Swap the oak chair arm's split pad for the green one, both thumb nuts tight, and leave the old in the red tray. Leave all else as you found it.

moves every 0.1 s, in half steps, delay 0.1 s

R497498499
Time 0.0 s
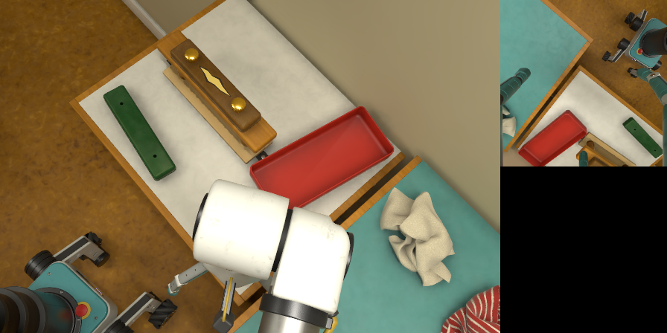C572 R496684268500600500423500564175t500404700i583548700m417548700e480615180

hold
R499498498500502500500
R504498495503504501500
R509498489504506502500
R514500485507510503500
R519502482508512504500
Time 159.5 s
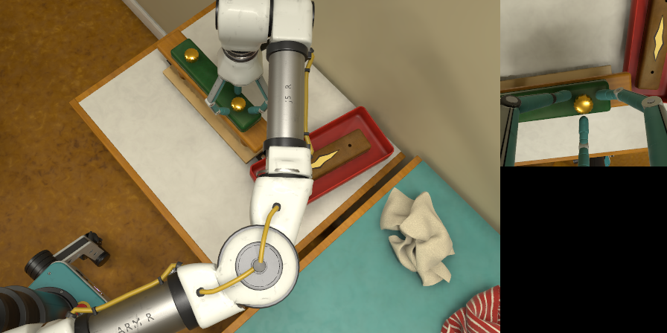C572 R497722354499600500516501401043t500472699i524514699m476514699e501659265

R497498499499346498500
R497496499500346500500
R497496499500346500500
R497498499500346500500
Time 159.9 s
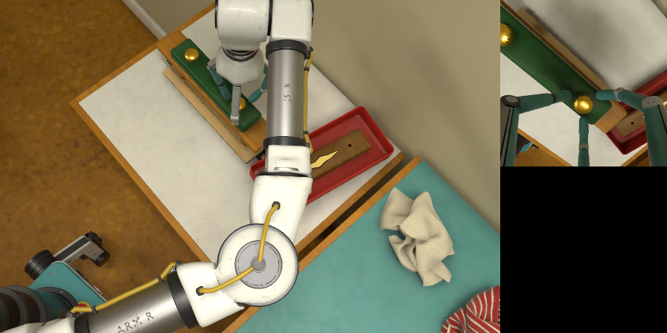C572 R497722354500600500586500449043t500472699i524514699m476514699e501660266

R497498499502346499500
R496498501502346499500
R497496499502346499500
R497496499500346500500t500504500i496498500m504497500
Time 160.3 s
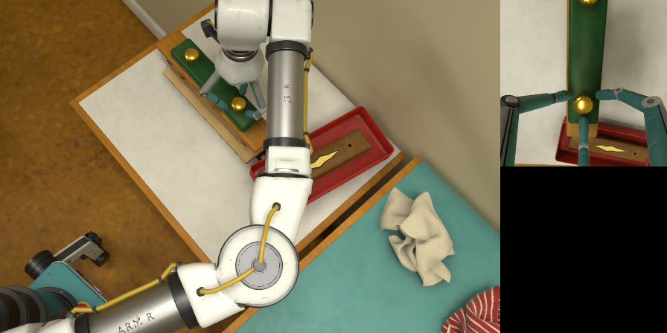C572 R497722354500600500594500534043t500472699i524514699m476514699e501660266

R497496499500344500500t500510500i491495500m509494500
R497498499500372500500t500511500i491495500m509495500
R497498499500418500500t500503500i495497499m505497499
Rt500506498i491494497m511495496
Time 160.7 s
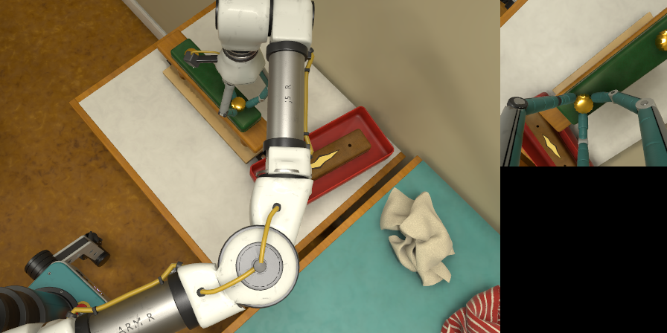C572 R497722354499600500540500592026t500481699i517510699m483509700e501660265

Rt500509496i487491494m515493494
Rt500507497i490493496m512496496
Rt500506498
R496496501500508500500i491493497m511498497
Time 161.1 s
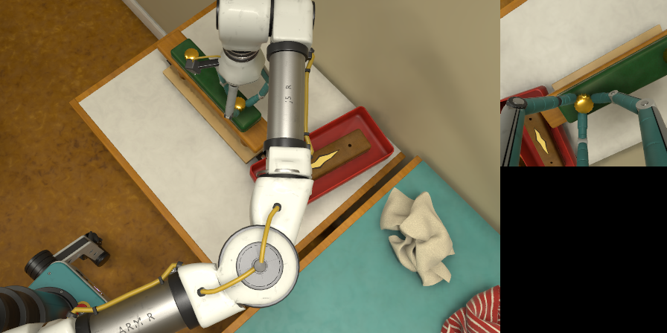C572 R497722354499600500531500595024t500482698i516510699m484507699e501660266

R496496501500548500500e499494498
R496496501500596500500
R496496501500632500500t500507498i489493496m512496496
R496496501500648500500t500508498i487493496m513495496
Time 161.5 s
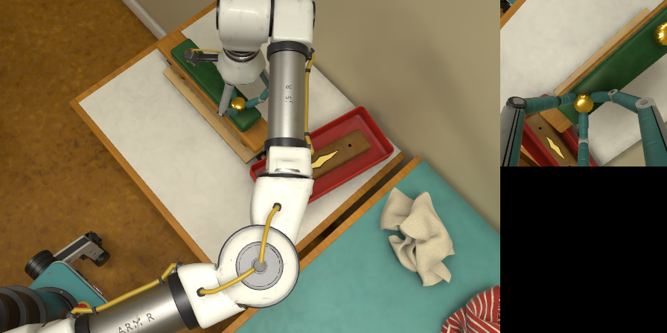C572 R497722354500600500559500581024t500481698i517508699m485509699e501660265

R496496501500654500500t500510497i485492494m514493495
R496496501500656500500i484492494m515493495
R496496501500656500500
R497496502500656500500
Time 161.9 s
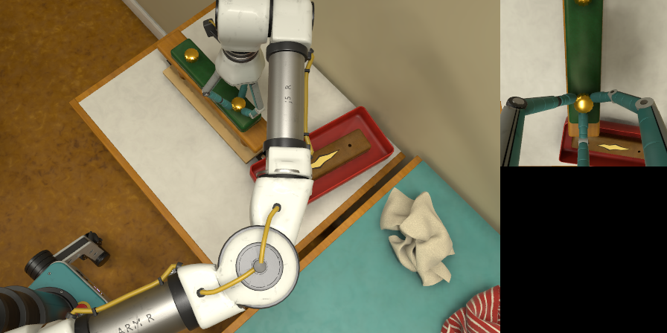C572 R497722354500600500600500508023t500482698i517508699m485508699e501660265

R497496502500654500500
R497496502500656500500
R498496501500656500500
R498496501500656500500
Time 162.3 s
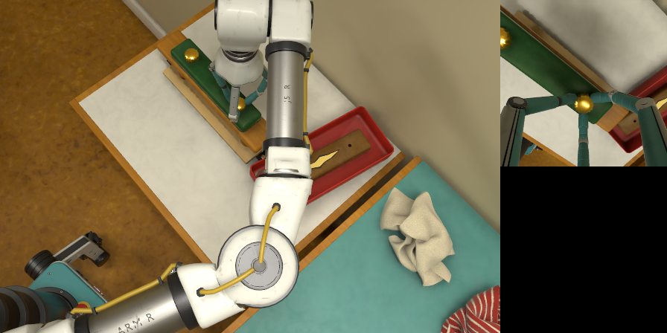C572 R496722354500600500570500428023t500482698i516509699m485508699e501660266

R498496501500656500500e500496500
R498496501500656500500
R500496500500656500500
R500496500500656500500
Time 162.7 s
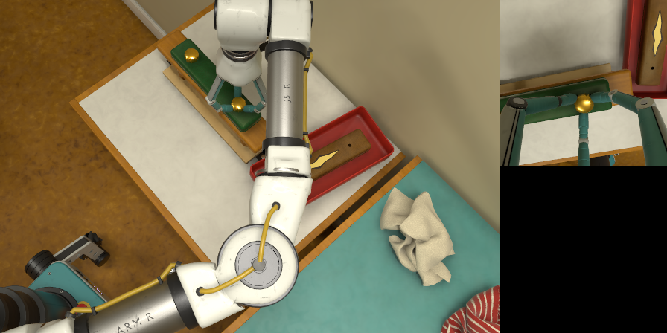C572 R496722354500600500489500401023t500482698i517509699m485509699e501659266

R500496500500654500500
R499496498500654500500
R499496498500654500500
R499496498498654501500
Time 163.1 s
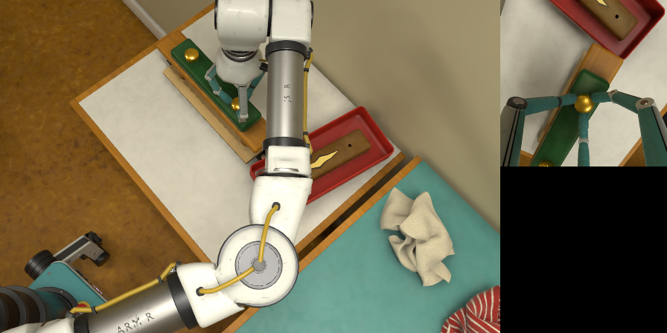C572 R496722354500600501416500445023t500482698i517509699m485509699e501660265

R499496498498656501500
R499496498498656501500i483492494
R498496497500654500500
R496496498500654500500t500507498i487494496m511494496e500496500
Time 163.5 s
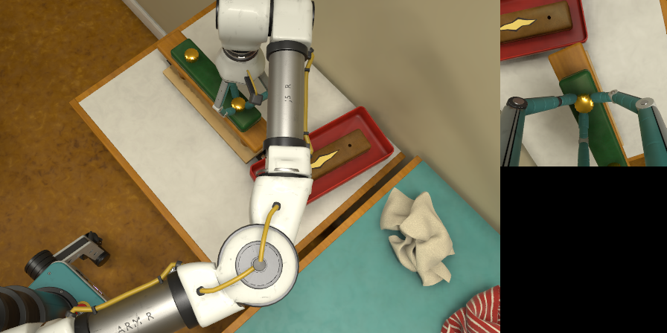C572 R497722355499600500405499530023t500482698i516509699m485509699e501660266

R496496498500654500500t500502500i496498499m504498499
R496496498498646501500t500499500i501500500m500501500
R496496498498606501500t500499500i501500500m499501500
Rt500498500i501501500m499500500
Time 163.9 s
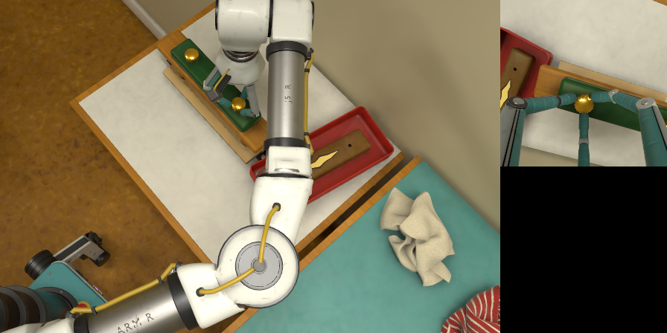C572 R497722354500600500460500591026t500481698i518509699m484510699e501659265

R496498501500522500500t500498500i502501500m498500500
Rt500494500i505503500m494503500
Ri505503500m494503500
Rt500496501i503503500m495503500
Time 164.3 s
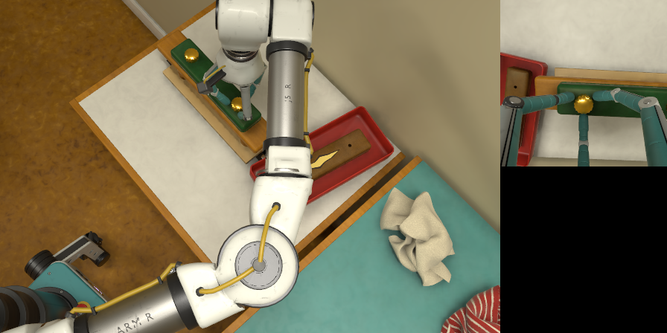C572 R496722354499600500475500597036t500476698i522512699m479512699e501659265

Rt500498501
R497498499500474500500
R497498499500428500500
R497498499500384500500
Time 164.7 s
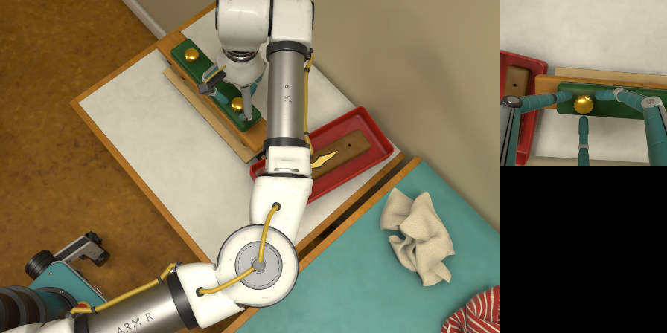C572 R496722354499600500468500595042t500473699i524514699m476514699e501659265

R497496499502358499500
R497496499502350499500i501500500
R497498499501346497500
R497498499501346497500
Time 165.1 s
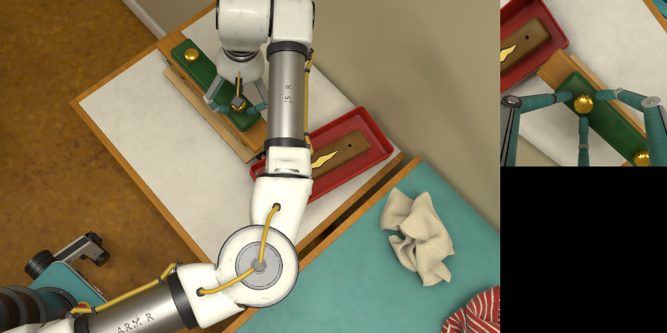C572 R496722354499600500411499545042t500473699i524514699m476514699e501660265

R497498499501346497500
R497498499500346500500
R497498499500346500500
R497498499500346500500
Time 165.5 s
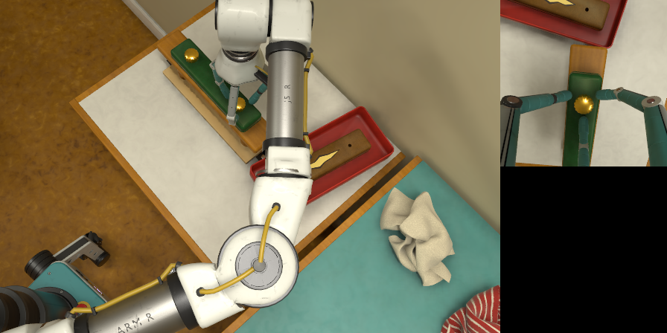C572 R497722354500600500408500460043t500473699i524514699m476514699e501660265

R497496499502346499500
R497496499502346499500
R497498499502346499500
R497498499500346500500
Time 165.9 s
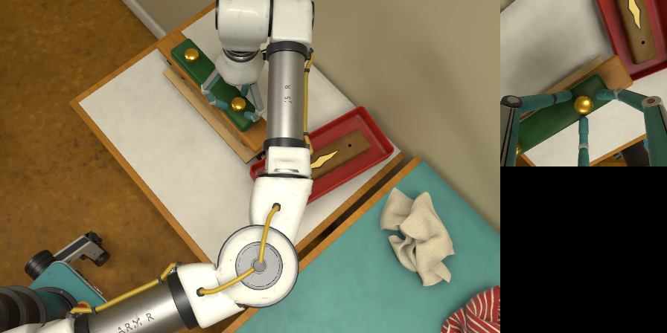C572 R497722354500600500472500404043t500473699i524514699m476514699e501660265

R497498499500344500500
R497496499502344499500
R497498499502346499500
R497498499502346499500
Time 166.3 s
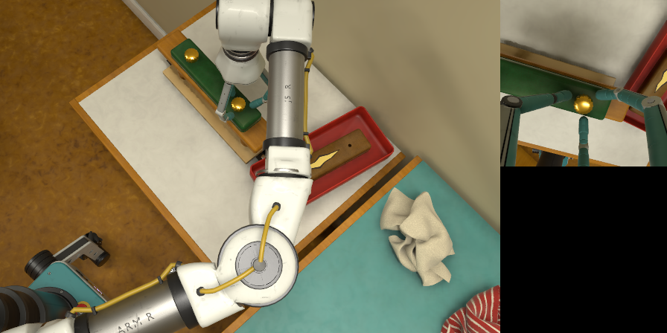C572 R497722354499600500557500418043t500473699i524514699m476514699e501660266

R497498499500346500500e500496500
R497498499500346500500
R497496499500346500500
R497496499502346499500
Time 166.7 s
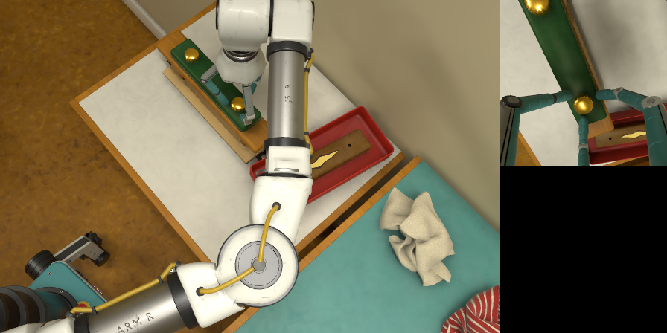C572 R497722354499600500600501491043t500473699i524514699m476514699e501660266

R497496499502346499500
R497498499502346499500t500505500i496498500m504497500
R497498499500346500500t500511500i491495500m509495500
R497498499499372498500t500501500i499500500m501499500
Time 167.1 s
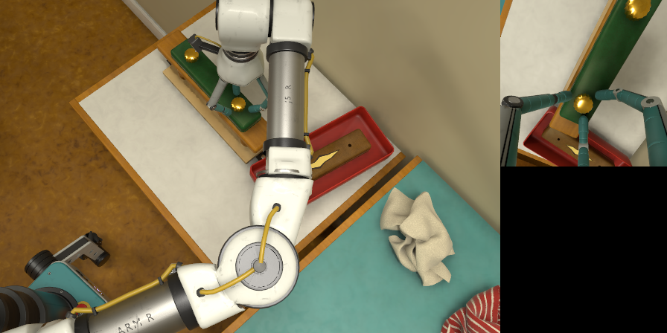C572 R497722354500600501570500571037t500476699i522512699m478512699e501660265

R496498501499418498500t500505498i493496498m507496498
Rt500510497i488493496m512494496
Rt500515496i482490494m518490494
Ri485491495m515492495
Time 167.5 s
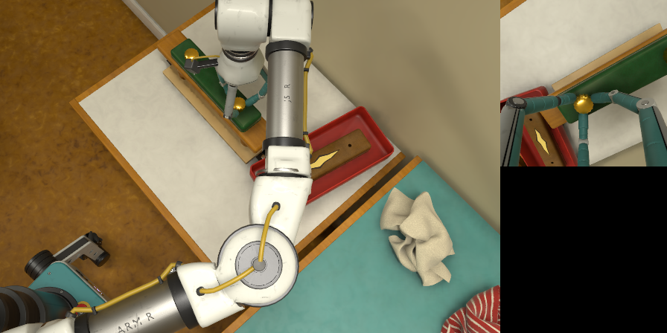C572 R497722354500600500531500595024t500481699i516509698m484509698e501660266

hold
R497496499500508500500
R497496499500548500500
R497496499500596500500
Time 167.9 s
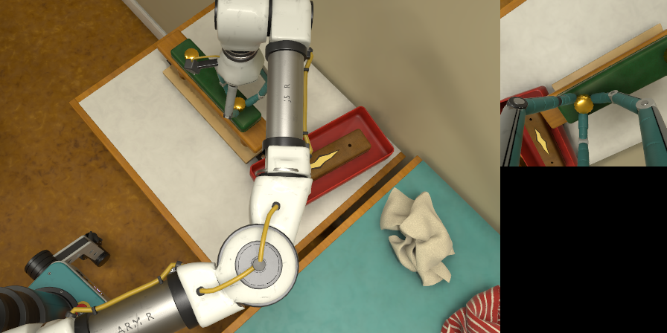C572 R497722354500600500533500594023t500482698i516509698m485509698e501660266

R497498499500632500500
R497498499500648500500
R498496501500652500500
R498496501500654500500e500496500
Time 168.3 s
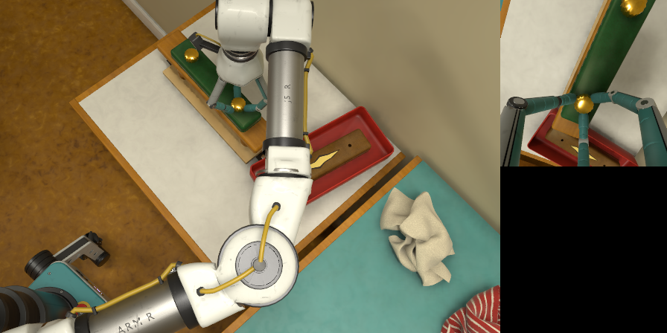C572 R497722354500600500587500550023t500482698i516509698m485509698e501660266

R498498501500654500500
R498498501500656500500
R498498501500656500500
R498496501500656500500
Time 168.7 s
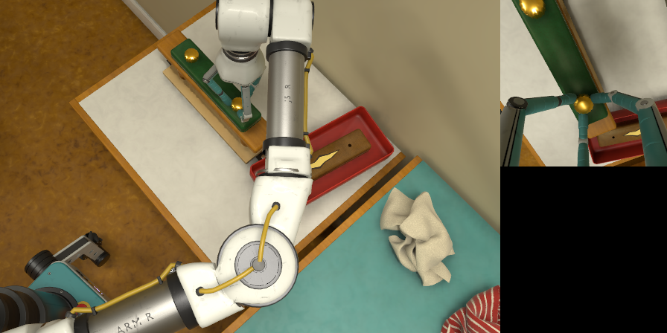C572 R496723354499600500594501465023t500481699i516509698m484508698e501660266

R498496501500654500500
R498498501499654498500
R498498501499654498500
R497498499499654498500
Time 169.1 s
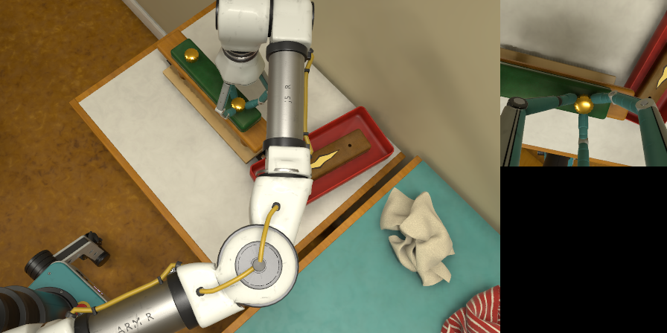C572 R496723354499600500532500405023t500482698i515510698m484509698e501660266

R499498498500654500500
R499498498500654500500
R499498498500656500500
R499498498500656500500e500496500
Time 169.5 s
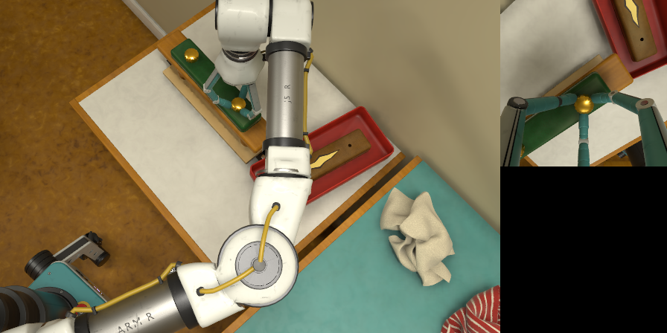C572 R496723354500600500448500415023t500482698i516510698m485509698e501660266

R499498498500656500500
R499496498500654500500
R497498499500654500500
R497498499498654501500
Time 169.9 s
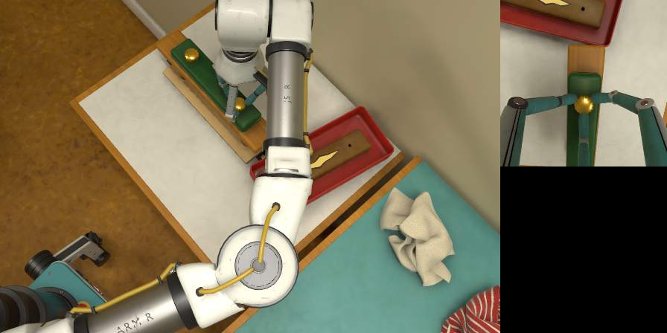C572 R497723354500600501401500486023t500482698i516510698m485509698e501660265

R497498499498654501500
R497498499498654501500t500508497i489492496m511494496
R497498499500654500500t500503499i496497499m504498499
R497498499500646500500t500499500i500501500m499500500
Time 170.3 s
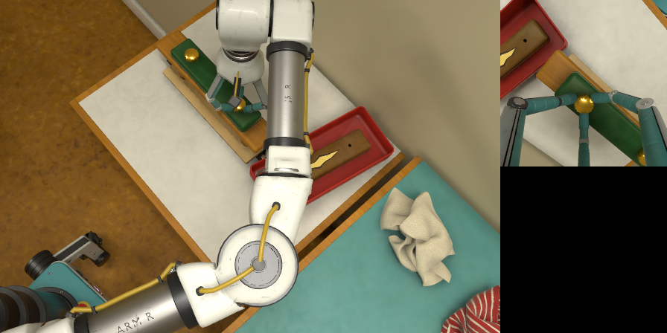C572 R497723354500600500426500567024t500482698i517509699m485509698e501660266

R497498499500606500500t500499500i500501500m498500500
R497498499500560500500t500499500i501502500m498501500
Rt500498500i501502500m498501500
Rt500494500i504503500m495503500
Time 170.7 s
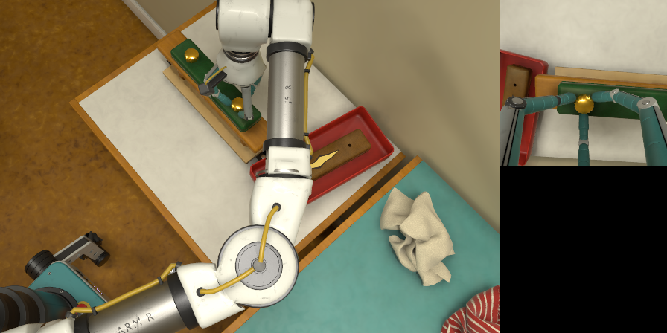C572 R497723354500600500474500597029t500480699i519511699m483510699e501660265

Rt500494500i505503500m494503500
Rt500496501m495502501
R496496501500472500500t500498501
R496496501500426500500m499501501
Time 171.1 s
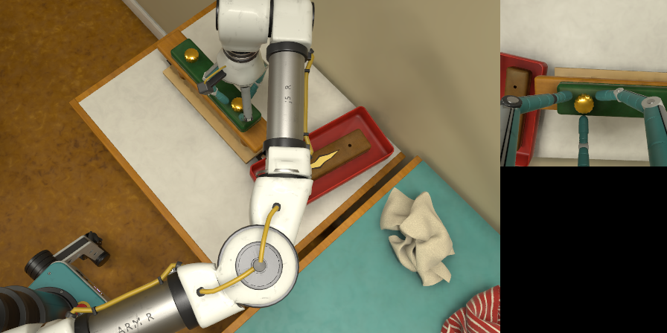C572 R497723354500600500475500597041t500473699i524514699m477513699e501660265

R497496499500384500500
R496498498502358499500
R496498498502350499500
R497498499502346499500
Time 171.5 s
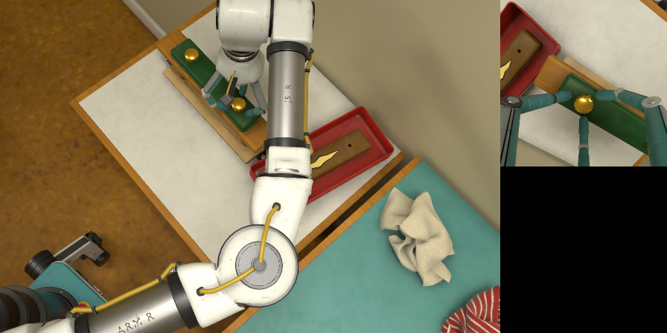C572 R497723354499600500423499563043t500473700i524514699m476514700e501660266

R497498499499346498500e498494501
R497498499499346498500
R497496499501346497500
R497496499502346499500
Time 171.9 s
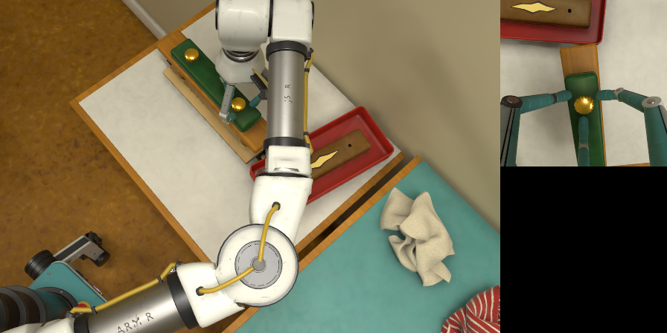C572 R497723354500600500402500481043t500472700i524514699m476514700e501660266

R497498499502346499500
R496498501500346500500
R496498501500346500500
R496496501500344500500
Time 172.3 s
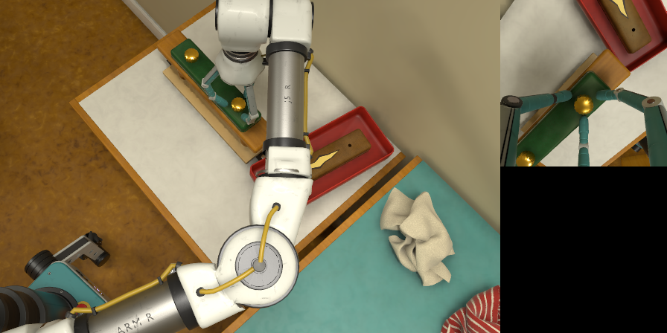C572 R497723354500600500452500412043t500472700i524514699m476514700e501660265

R497496499502344499500
R496496498502346499500
R496498498502346499500
R497498499500346500500
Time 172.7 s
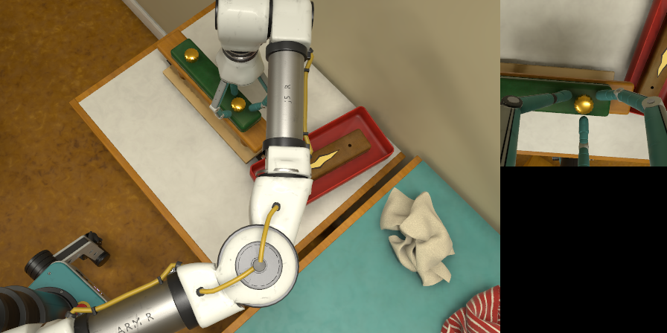C572 R496722354500600500538501407043t500472700i524514699m476514700e501660266

R497498499500346500500
R497498499500346500500
R497498499502346499500
R497496499502346499500
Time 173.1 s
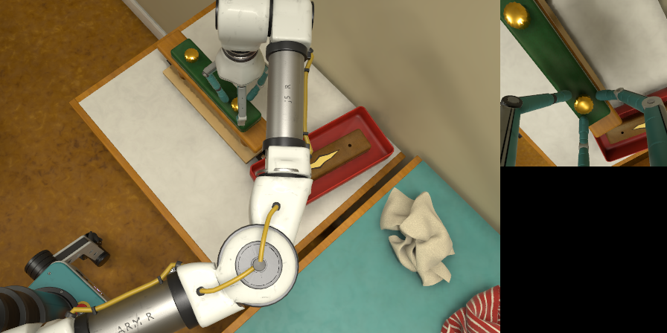C572 R496723354499600500595501470043t500472700i524514699m476514700e501660266

R497496499502346499500
R497498499500346500500
R497498499500346500500t500506500i496497501m505497500
R497498499500346500500t500511500i491495501m510494500
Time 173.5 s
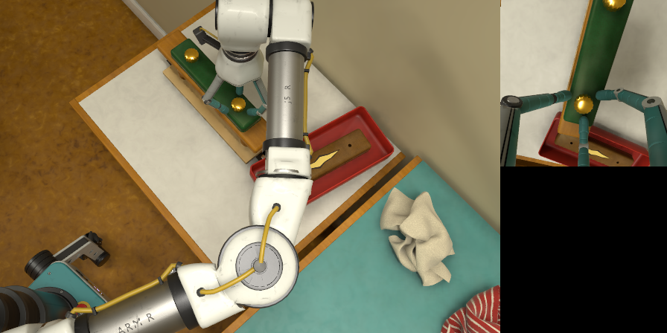C572 R496722354499600500584500554042t500473700i524514699m476514700e501660265

R497498499502372499500t500502500i499499500m502498500
R497498499502418499500t500508498i490494497m510494497
Rt500516494i481489492m520489492
Rt500526491i470483487m531483486
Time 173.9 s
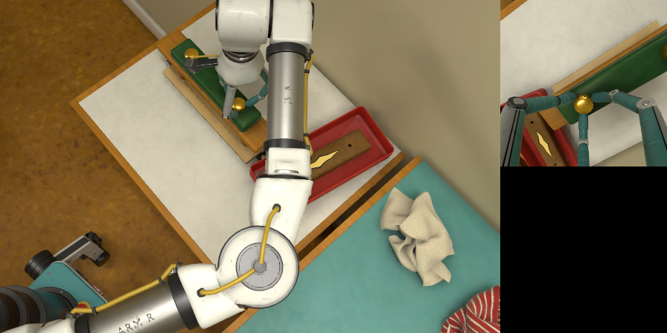C572 R496723354499600501533500594025t500481699i516509699m484509699e501661265

R496496501t500525491i471483487m531483486
hold
R496496501499508498500m530484487
R496496501499546498500e499494503
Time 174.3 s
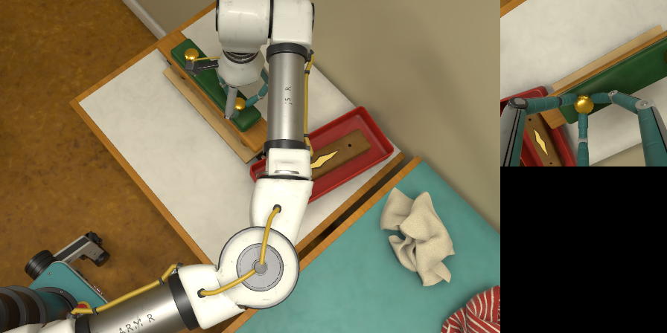C572 R497723354499600501530500595022t500482698i515509698m485508699e501661265

R496496501500590500500
R496496501500626500500
R496496501500642500500
R496496501500646500500
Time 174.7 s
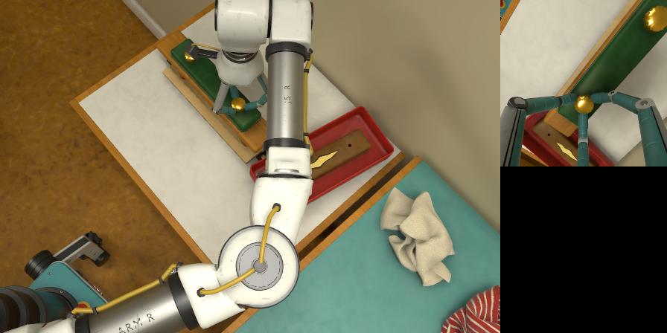C572 R496723354500600500572500569022t500482698i516509698m485508699e501660265

R497496502500646500500
R498496501500646500500
R498496501500646500500
R498496501500648500500i472482487m530485486
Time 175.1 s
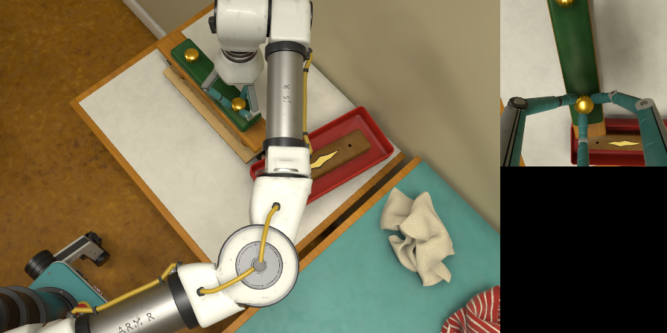C572 R496723354500600500600500493022t500483698i515509698m485508699e501660266

R498496501500648500500
R498496501500648500500e500496500
R498496501500646500500
R499496498500646500500
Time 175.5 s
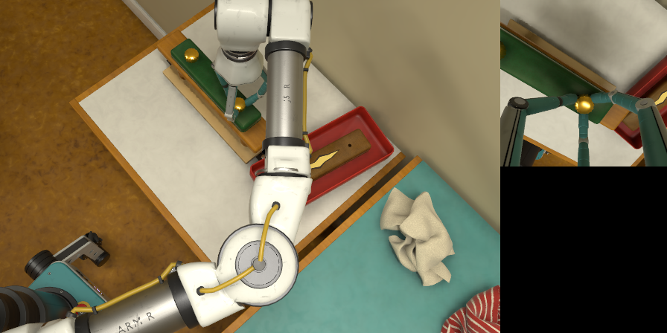C572 R496723354500600500562500421022t500483698i516509698m485508699e501660266

R499496498500648500500
R499496498500648500500
R499496498500644500500
R499496498500624500500t500523492i470483487
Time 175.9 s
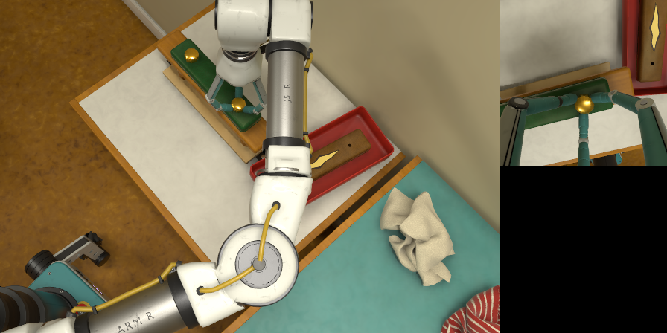C572 R496723354500600500483500402022t500483698i516509698m485508699e501660266

R499496498500602500500
R496496498500586500500
R496496498500578500500
R496496498500576500500
